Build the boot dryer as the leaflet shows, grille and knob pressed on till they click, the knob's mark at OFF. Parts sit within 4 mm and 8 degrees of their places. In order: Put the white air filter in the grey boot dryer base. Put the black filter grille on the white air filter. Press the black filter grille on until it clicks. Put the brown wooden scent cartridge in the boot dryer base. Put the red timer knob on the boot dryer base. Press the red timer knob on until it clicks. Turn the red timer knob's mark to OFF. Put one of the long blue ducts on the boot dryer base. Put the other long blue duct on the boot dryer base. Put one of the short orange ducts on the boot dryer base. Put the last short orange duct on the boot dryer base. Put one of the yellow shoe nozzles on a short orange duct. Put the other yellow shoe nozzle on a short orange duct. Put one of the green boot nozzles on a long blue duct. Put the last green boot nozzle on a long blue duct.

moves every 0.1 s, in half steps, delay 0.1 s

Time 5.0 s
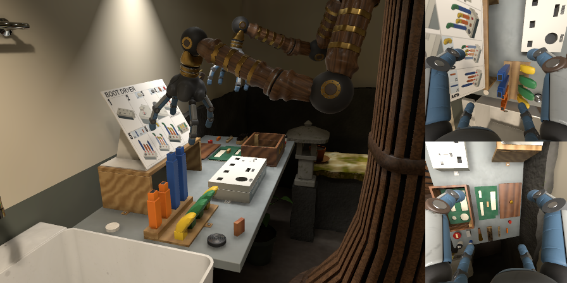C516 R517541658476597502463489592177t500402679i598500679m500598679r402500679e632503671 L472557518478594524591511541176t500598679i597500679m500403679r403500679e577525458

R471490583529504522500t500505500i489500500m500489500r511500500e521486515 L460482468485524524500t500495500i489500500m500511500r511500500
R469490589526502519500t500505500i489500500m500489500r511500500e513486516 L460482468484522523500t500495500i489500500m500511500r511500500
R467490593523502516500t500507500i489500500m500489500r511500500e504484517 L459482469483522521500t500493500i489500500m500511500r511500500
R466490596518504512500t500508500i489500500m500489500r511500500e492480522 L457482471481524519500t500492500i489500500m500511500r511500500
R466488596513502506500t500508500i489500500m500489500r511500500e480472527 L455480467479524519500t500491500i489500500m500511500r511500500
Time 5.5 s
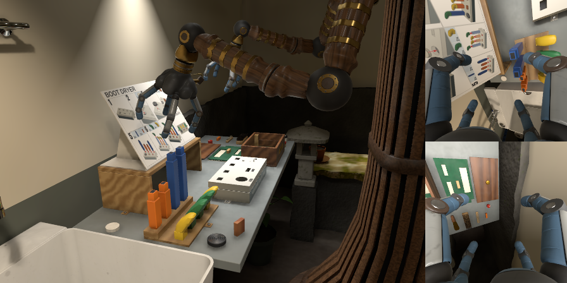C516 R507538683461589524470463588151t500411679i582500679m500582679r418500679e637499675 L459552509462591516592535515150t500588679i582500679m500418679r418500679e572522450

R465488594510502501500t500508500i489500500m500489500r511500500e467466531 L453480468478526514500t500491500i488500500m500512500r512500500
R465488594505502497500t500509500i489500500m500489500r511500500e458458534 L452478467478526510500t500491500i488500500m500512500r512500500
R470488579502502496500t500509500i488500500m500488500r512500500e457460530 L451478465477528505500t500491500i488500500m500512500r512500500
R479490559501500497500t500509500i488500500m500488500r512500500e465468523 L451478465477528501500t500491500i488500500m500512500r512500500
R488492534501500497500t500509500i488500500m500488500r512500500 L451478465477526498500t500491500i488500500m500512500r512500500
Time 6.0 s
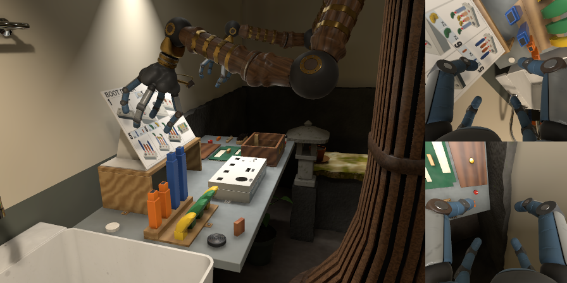C516 R498536710463588529470459586118t500426679i564500679m500564679r436500679e627488684 L443546500457590505588543479117t500573679i563500679m500437679r437500679e556509436

R498494511t500511500i488500500m500488500r512500500 L454476466477526494500t500489500i488500500m500512500r512500500
Rt500512500i487500500m500487500r513500500 L454476466479528490500t500488500i488500500m500513500r513500500
Rt500512500i487500500m500487500r513500500 L453478468481526486500t500488500i487500500m500513500r513500500e419424486
Rt500513500i487500500m500487500r513500500 L453480468482526483500t500487500i487500500m500513500r513500500
Rt500513500i487500500m500487500r513500500 L454478470483526480500t500487500i494500500m500506500r506500500
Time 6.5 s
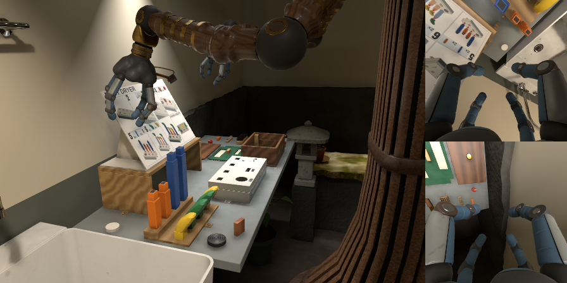C516 R497535711464588530470459586087t500441679i548500679m500548679r452500679e626487685 L431541491466594497583528452085t500558679i547500679m500453679r453500679e539495431

Rt500513499i487500499m500487499r513500499 L454480470483526480500t500487500i495500500m500505500r505500500
Rt500513499i487500499m500487499r513500499 L455478472484526482500t500494499i498500499m500502499r502500499
Rt500513500i494500500m500494500r506500500 L462480475487522484500t500489496i480500493m500520493r520500493
Rt500512500i495500500m500495500r505500500 L474484479491516487500t500497500i499500500m500501500r501500500
Rt500511500i497500500m500497500r503500500 L487490487496510493500t500493498i492500497m500508497r508500497
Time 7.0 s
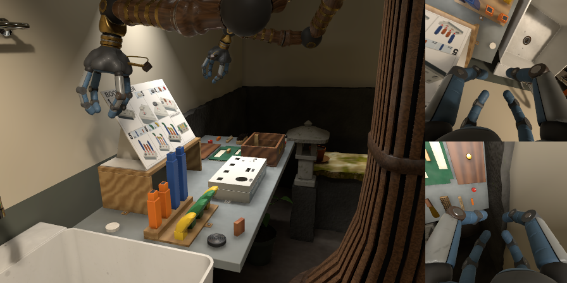C516 R497536711464588530470459586050t500462679i532500679m500532679r468500679e626487685 L419537484482598489572506431054t500541677i533500676m500467676r467500676e521476434

Rt500505498i489500496m500489496r511500496 Lt500484494i482500491m500518491r518500491
Rt500516491i471500485m500471485r529500485 Lt500500501i506500502m500494502r494500502
Rt500501500i499500500m500499500r501500500
R502498499t500510497i490500495m500490495r510500495
Rt500492505i516500508m500516508r484500508
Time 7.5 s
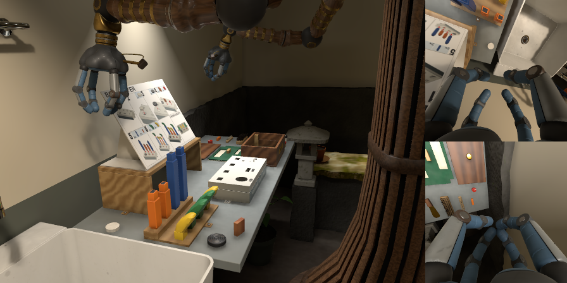C516 R497535711464588530470459586021t500475675i516500673m500516673r484500673e627487685 L418536483483598489570504429054t500538678i536500678m500465678r465500678e519473435

Rt500497503
R504498500 L503498498
L505498497
hold
hold
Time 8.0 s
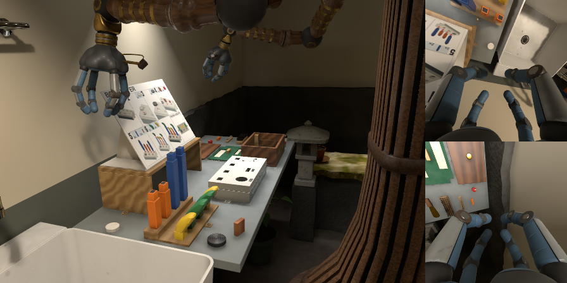C516 R497536712464588530470459586037t500472679i528500679m500528679r472500679e627487685 L418536483483598489570504429060t500540679i540500679m500461679r461500679e519473435

hold
hold
R502502499e491504501 L502504499e491498508
R502510499e491512501 L502510499e490506507
R503518498e491520501 L503518498e493516507
R503524498e493526500 L503526498e494524509
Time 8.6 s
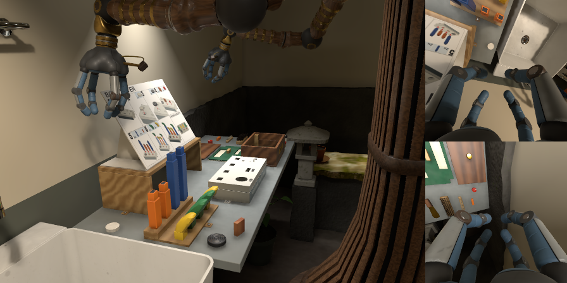C516 R497538712464588530470459586037t500471679i528500679m500528679r472500679e627489685 L418538483483598488570504429060t500540679i540500679m500461679r461500679e519474434

R502532499e493532500 L503534498e494532509
R502540499e493538500 L503540498e494538509
R503546498e492542498 L502546499e495540510
R503546498e493542497 L502546499e495540510
R502538499e493538500 L504540500e494538509
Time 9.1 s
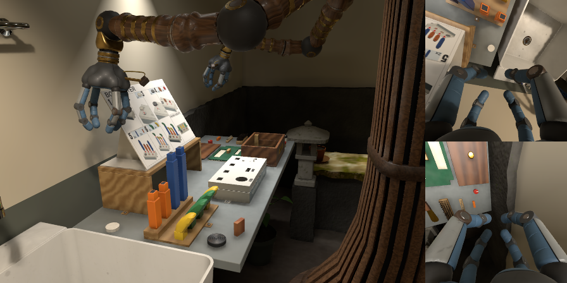C516 R497549712464588530470459586037t500471679i528500679m500528679r472500679e627499684 L418549483483598489570504429060t500540679i540500679m500461679r461500679e519484435

R502534499e491536501 L503536498e493536507
R502534499e491536501 L503536498e494536509
R503534498e491536501 L503534498e494534509
R502536496e493536500 L502536499e494534509
R502536499e493536500 L502536499e494534509
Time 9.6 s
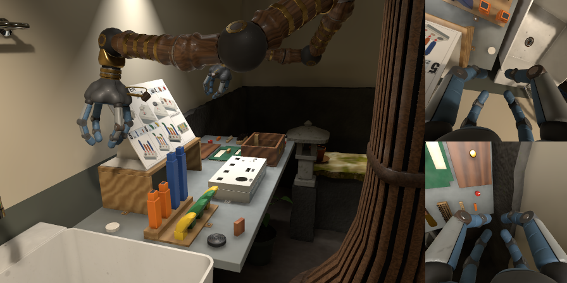C516 R497560712464588530470459586037t500471679i528500679m500528679r472500679e627510684 L418560483483598488570504429060t500540679i540500679m500461679r461500679e519495435

R502534499e491536501 L502536499e494534509
R502534499e492536503 L503534498e493534507
R502538499e493538500 L503538498e494538509
R502538499e493538500 L503538498e494538509
R503536498e494536502 L502538499e494536509
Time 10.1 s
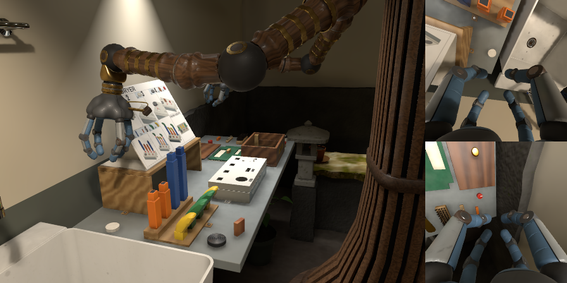C516 R497571712464588530470459586037t500471679i528500679m500529679r472500679e627520684 L419571483483598488570504429060t500540679i540500679m500461679r461500679e519506435

R503534498e494536502 L502536499e493534507
R502534499e491538501 L502534499e493534507
R502538499e491540501 L503538498e494538509
R502538499e493538500 L503538498e494540509
R502536499e494536502 L502536499e494536509
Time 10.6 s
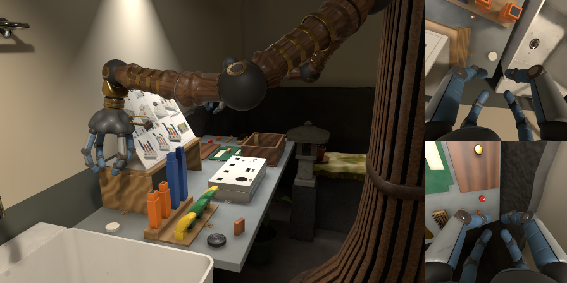C516 R497582712464588530470459586037t500471679i528500679m500529679r472500679e627531684 L419582483483598488570504429060t500540679i540500679m500461679r461500679e519517435

R502536499e493538500 L502538499e494536509
R503536498e493538500 L503538498e494536509
R502536496e493536500 L503538498e495536508
R502534499e494534502 L502534499e493534507
R502536499e492536503 L502534499e493534507
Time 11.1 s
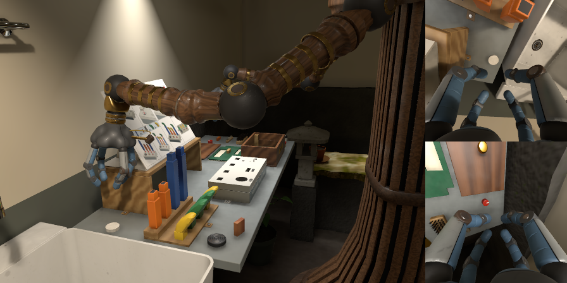C516 R497592711464588530470459586037t500471679i528500679m500529679r472500679e627542684 L419593483483598488570504429060t500540679i540500679m500461679r461500679e519528435

R502538499e493538500 L502538499e494538509
R502536499e493538500 L503538498e495538508
R502534499e493538500 L503536498e494536506
R502534499e494538502 L502536499e494536506
R501538497e493540500 L502540499e494538509
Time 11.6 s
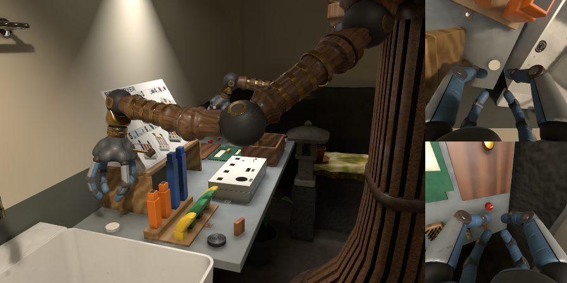C516 R497603712464588530470459586037t500471679i528500679m500529679r472500679e627553684 L418603483483598488570504429060t500540679i540500679m500461679r461500679e519538435

R502538499e493538500 L502538499e494538509
R502534499e494536502 L502532499e494534506
R503526498e493532504 L503524498e493532504
R503516498e493522504 L503518498e493522504
R502508499e494510502 L502510499e493510507
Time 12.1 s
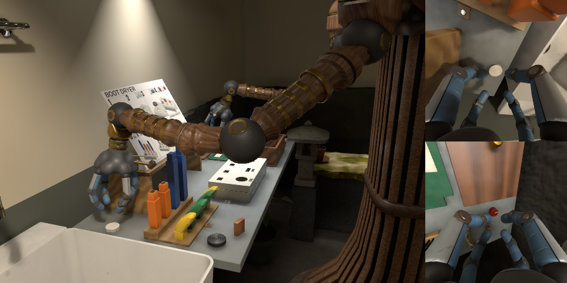C516 R497612711464588530470459586037t500471679i528500679m500529679r472500679e627563685 L418613483483598488570504429060t500540679i540500679m500461679r461500679e519549435

R502502499 L502502499
hold
hold
hold
L498510497503504493500
L496522493506510487500
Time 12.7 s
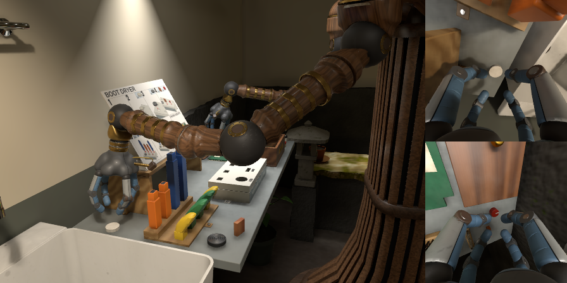C516 R497613712464588530470459586037t500471679i528500679m500529679r472500679e627565685 L418614483484598489570504428060t500540679i540500679m500461679r461500679e519550434

L492532491510514482500
L491536489513514480500
L492534491511512484500
L497532495506508491500
L501526497
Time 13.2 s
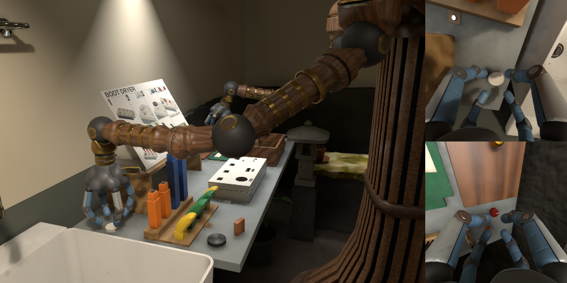C516 R497613712464588530470459586037t500471679i528500679m500529679r472500679e626565685 L416623481500600499561499421060t500540679i540500679m500461679r461500679e514548441

L502522496502500499500
L501520497
L502518499
L503510501
hold
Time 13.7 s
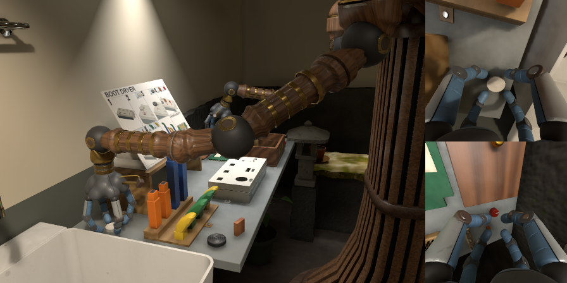C516 R497613712464588530470459586037t500471679i528500679m500529679r472500679e627565685 L416629481501600500561499420060t500540679i540500679m500461679r461500679e514549444

hold
Lt500497500i497500500m500503500r503500500
Lt500495500i495500500m500505500r505500500
Lt500495500i495500500m500505500r505500500
Lt500495500i495500500m500505500r505500500
Lt500495500i495500500m500505500r505500500
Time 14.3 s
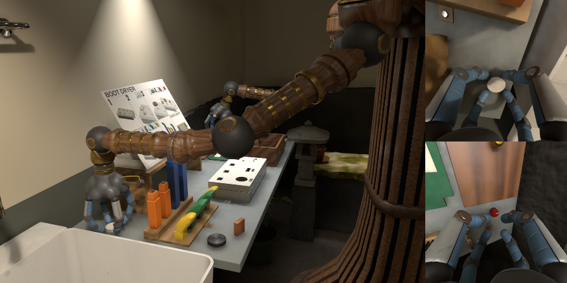C516 R497613712464588530470459586037t500471679i528500679m500529679r472500679e627565685 L416629481501600500561499420051t500535679i535500679m500465679r465500679e514549444

Lt500495500i495500500m500505500r505500500
Lt500495500i495500500m500505500r506500500
Lt500495500i494500500m500506500r506500500
Lt500495500i494500500m500506500r506500500
Lt500499499i498500499m500503499r503500499
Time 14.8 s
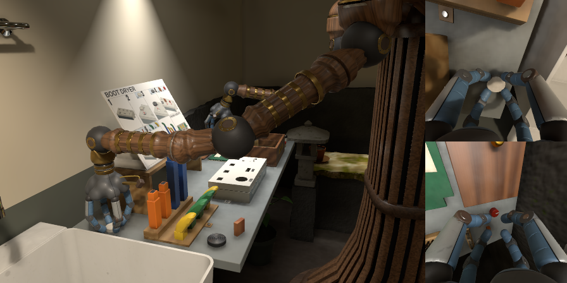C516 R497613712464588530470459586037t500471679i528500679m500529679r472500679e627565685 L416629481500600500561500420039t500529679i529500680m500470680r471500680e514549444

Lt500496497i494500496m500507496r507500496
Lt500493496i489500494m500511494r511500494
Lt500491496i487500494m500513494r513500494
hold
Li488500495
hold
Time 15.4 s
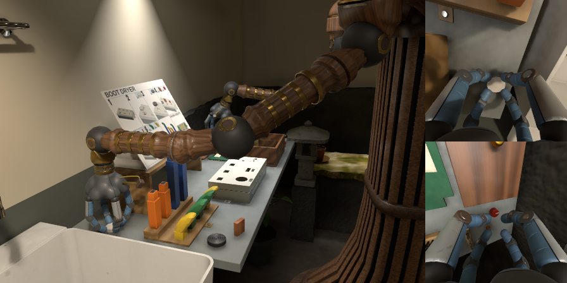C516 R497613712464588530470459586037t500471679i528500679m500529679r472500679e627565685 L416629481501600500561499420037t500528678i528500679m500472679r472500679e514549444

hold
L507476503499502503500
L516452506500502504500
L532436501499506510500e519500452
L544430495499510513500
L552420488499512517500
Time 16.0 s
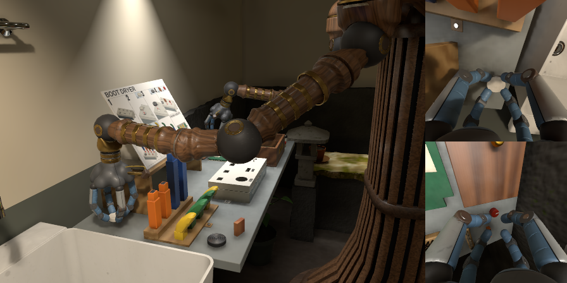C516 R497613712464588530470459586037t500471679i528500679m500529679r472500679e627565685 L421619482494600499558502418037t500528679i528500679m500472679r472500679e517550437

L558414486499514520500
L561410487497516521500
L561410487496516519500e543496441
L561410487496516519500e540490443
L561410487496516519500e538490449
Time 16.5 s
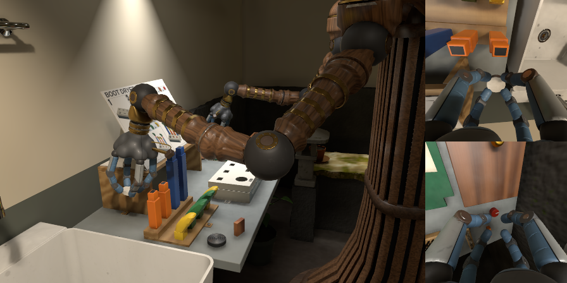C516 R497613712464588530470459586037t500471679i528500679m500529679r472500679e626565685 L436594479474597498544510411037t500528679i528500679m500472679r472500679e532553417

L566412491495516518500e536488456
L571414495493516519500e532486460
L577426505491516515500e526486467
L585438517492518510500e516458459
L590458532492518505500e501420450
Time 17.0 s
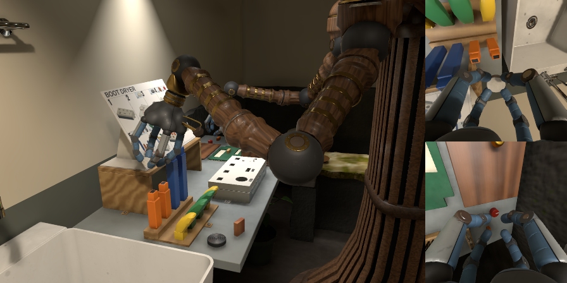C516 R497613711464588530470459586037t500471679i528500679m500529679r472500679e626565685 L455572478457590498528511405037t500528679i528500679m500472679r472500679e543550404

L593482545492518498500e487412461
L588506555493516490500i488499495m499512495e471426485
L582524561495514484500e459430503
L577538564495514482500e454452518
L571544566497514481500e455490534
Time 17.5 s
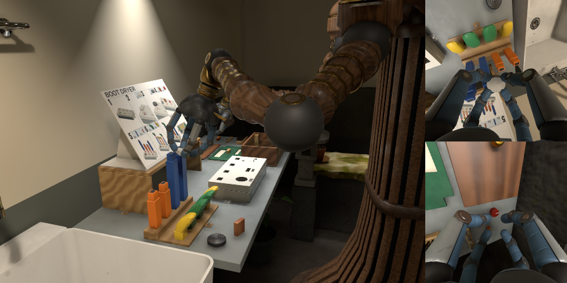C516 R497613712464588530470459586037t500471679i528500679m500529679r472500679e626565685 L479572492460592497514503401037t500528678i528500679m500472679r472500679e539530396

L570548567497512481500e448484538
L568548565497512481500e446480545
L568548565499512479500e453504552
L568550565499512479500
L568548565500512481500
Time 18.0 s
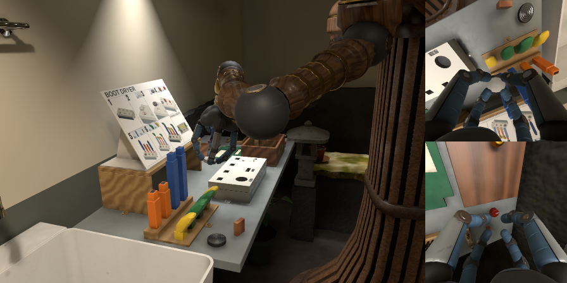C516 R497613712464588530470459586037t500471679i528500679m500529679r472500679e626565685 L498586511477597498503499400037t500528678i528500679m500472679r472500679e526527407

L568548565500512481500
L567550564500512481500
L567550564501512483500
L562550560501512483500
L555550552502510484500
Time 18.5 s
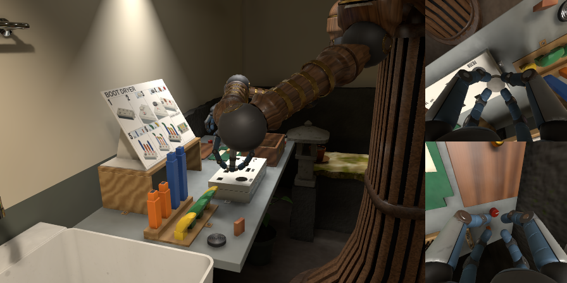C516 R497613712464588530470459586037t500471679i528500679m500529679r472500679e626565685 L517600529493600499491498400037t500528678i528500679m500472679r472500679e518538425

L539546534502506489500
L519540514
L506524501
L501508497
L501500497
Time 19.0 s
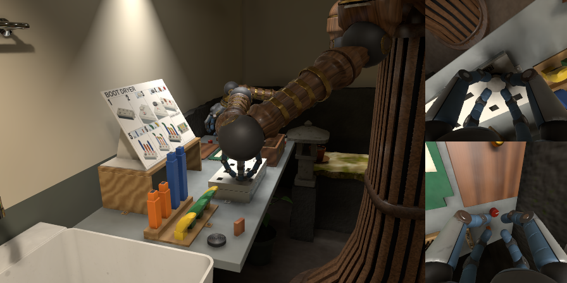C516 R497613712464588530470459586037t500471679i528500679m500529679r472500679e626565685 L524610536500600499487499401037t500528678i528500679m500472679r472500679e517547433

hold
hold
L502502496
L504506495t500493497i489501495m499512494r512501494
L504508495
L502506496
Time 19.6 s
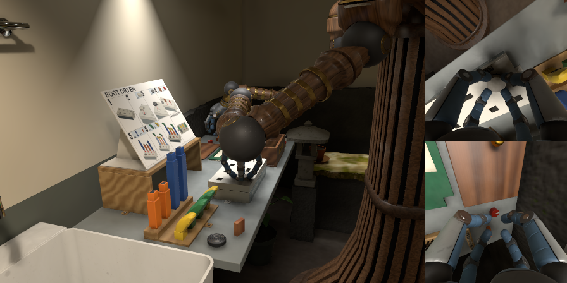C516 R497613712464588530470459586037t500471679i528500679m500529679r472500679e626565685 L524611536500600500487500401037t500528679i528500679m500472679r472500679e518547432

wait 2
Lt500496498i494500497m500506497r506500497
Lt500499500i499500500m500501500r501500500
Lt500501500i501500500m500499500r499500500
L501502497t500502500i502500500m500498500r498500500
L501502497t500502500i502500500m500498500r498500500e497494499
Lt500503500i503500500m500497500r497500500
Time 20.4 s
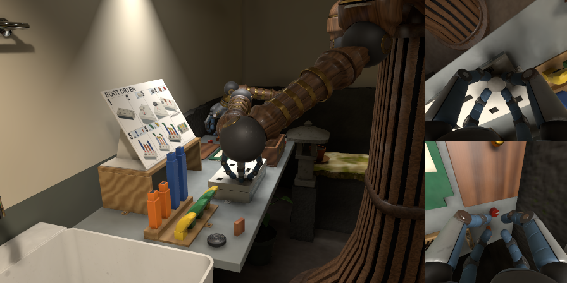C516 R497613712464588530470459586037t500471679i528500679m500529679r472500679e626565685 L524612536500600500487500401040t500530679i530500679m500470679r470500679e518547432

Lt500505500i505500500m500496500r495500500
Lt500505500i505500500m500495500
Li505500500r495500500
Lt500503500m500496500
hold
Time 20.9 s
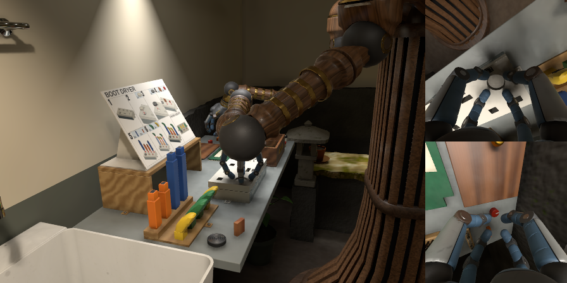C516 R497613712464588530470459586037t500471679i528500679m500529679r472500679e626565685 L524612536500600500487500401049t500535678i535500678m500466678r466500678e518547432

Lt500499499i498500499m500502499r502500499
Lt500494499i492500498m500508498r508500498
Lt500491497i488500496m500512496r512500496
hold
L501486494t500504501i505500502m500495502r495500502
L500466488t500506503m500491504
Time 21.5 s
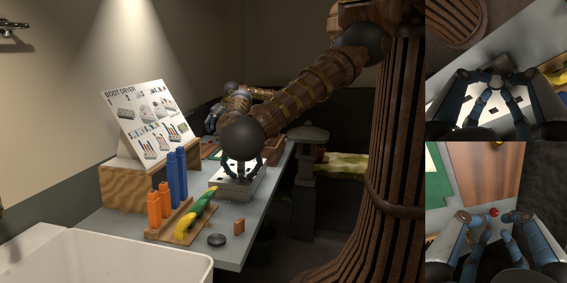C516 R497613712464588530470459586037t500471679i528500679m500529679r472500679e626565685 L524612536500600500487500401034t500528676i526500675m500475675r475500675e518547432

L493456467501500502500t500511503i514500504m500486504r486500504
L485464433502498503500t500513502i514500502m500485502r485500502
L479472409502496503500t500512501i513500501m500487501r487500501
L475476399502496503500t500508500
L474478398502496503500m500496500
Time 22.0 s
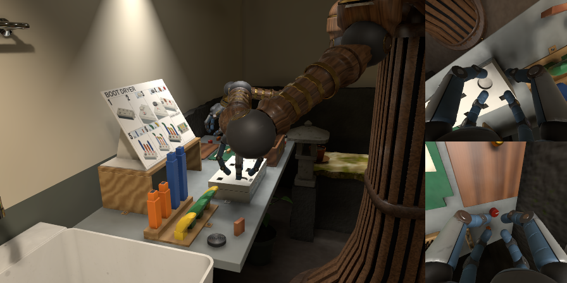C516 R497613712464588530470459586037t500471679i528500679m500529679r472500679e626565685 L521603523498600501488501401066t500543679i542500679m500458679r458500679e524541418

L475482399502496503500
L477486398503494505500e583464411
L479490397505492508500
L480498396507488510500
L483508397508486512500
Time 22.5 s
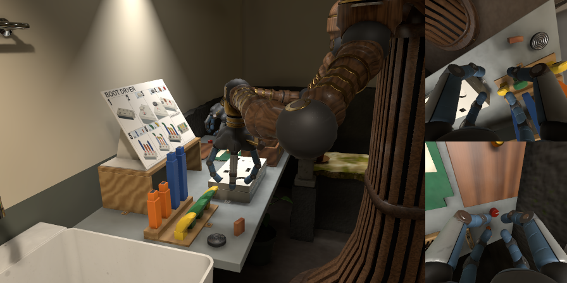C516 R497613712464588530470459586037t500471679i528500679m500529679r472500679e626565685 L513599495493600505493505400073t500546679i546500679m500454679r454500679e548532391

L484518398510484515500e629474434
L485528400514482517500e623436437
L489536405515480519500e614418445
L493542409517478520500e608424461
L496540424516480518500e588440474
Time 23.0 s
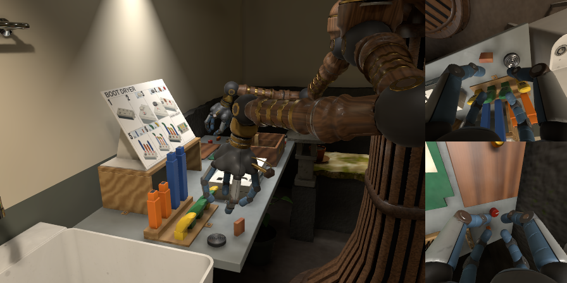C516 R497613711464588530470459586037t500471679i528500679m500529679r472500679e626565685 L508605467477596514508516402073t500546679i546500679m500454679r454500679e583519373

L497532444514484515500e558458486
L499520465510490508500e532476494
Le511492498
hold
hold
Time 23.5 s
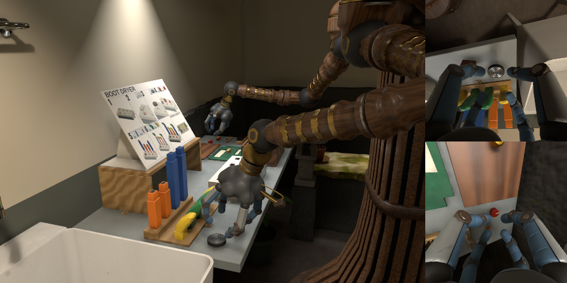C516 R497613711464588530470459586037t500471679i528500679m500529679r472500679e626565685 L507612454465591521518528406073t500546679i547500679m500454679r454500679e598509369

hold
hold
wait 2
L501500502
hold
hold
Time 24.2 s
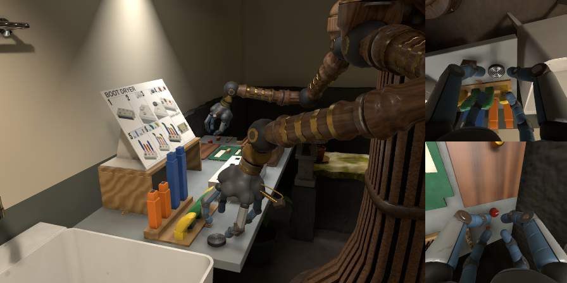C516 R497613711464588530470459586037t500471679i528500679m500529679r472500679e626565685 L507612454465592520518528406073t500546679i547500679m500454679r454500679e598510369

hold
L497504502497500495500e454478503
L493512504491500487500e417470508
L488522508487500480500e397482517
L485526510484500475500
L485526510483500473500
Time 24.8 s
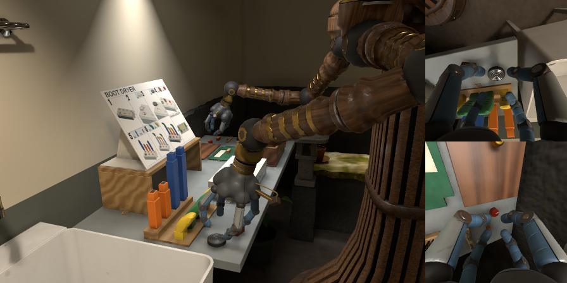C516 R497613711464588530470459586037t500471679i528500679m500529679r472500679e626564685 L505615455474595515520521404073t500546679i547500679m500454679r454500679e584505370

L488524510484500475500
L489524509488500482500
L493524507492500488500
L495524503496500493500
L497522502
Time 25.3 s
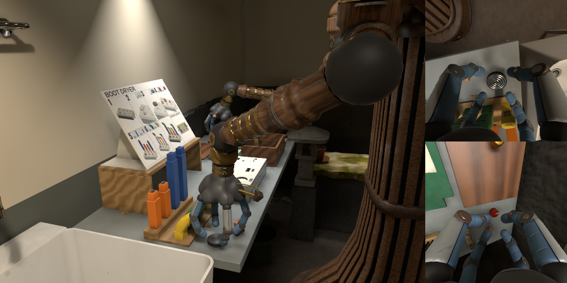C516 R497613711464588530470459586037t500471679i528500679m500529679r472500679e626565685 L502623457493600503523504403073t500546679i547500679m500454679r454500679e560506378

L496520500
L497516502
L498508501
L500502500
hold
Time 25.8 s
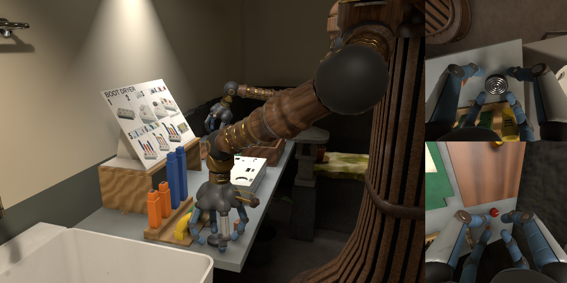C516 R497613711464588530470459586037t500471679i528500679m500529679r472500679e626565685 L501628458495600502523503403073t500546679i547500679m500454679r454500679e557509380

Lt500497500i496500500m500504500r504500500
Lt500495500i494500500m500506500r506500500
Lt500495500
Lt500495500i494500500m500506500r506500500
Lt500495500i494500500m500506500r506500500
Lt500495500i494500500m500506500r506500500
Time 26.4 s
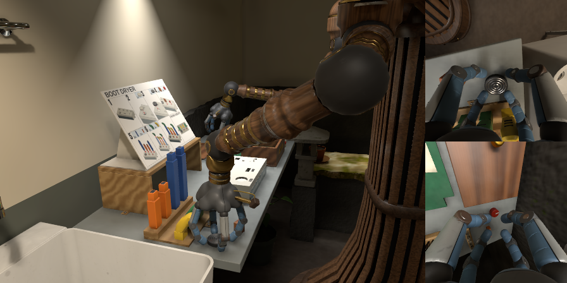C516 R497613711464588530470459586037t500471679i528500679m500529679r472500679e626565685 L501628458495600502523503403062t500541679i541500679m500459679r459500679e557509380

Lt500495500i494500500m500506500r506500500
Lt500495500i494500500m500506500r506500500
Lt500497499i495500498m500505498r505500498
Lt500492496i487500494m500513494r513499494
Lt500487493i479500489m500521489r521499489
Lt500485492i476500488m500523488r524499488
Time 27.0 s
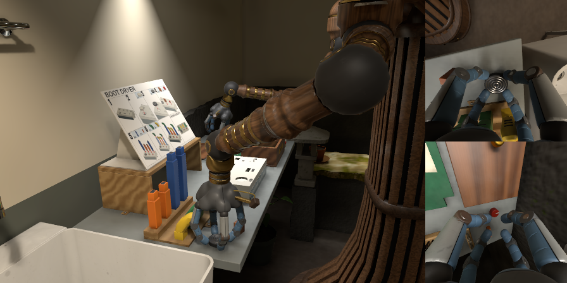C516 R497613711464588530470459586037t500471679i528500679m500529679r472500679e626565685 L501628458495600502523503403051t500536679i535500679m500465679r465501679e557509380

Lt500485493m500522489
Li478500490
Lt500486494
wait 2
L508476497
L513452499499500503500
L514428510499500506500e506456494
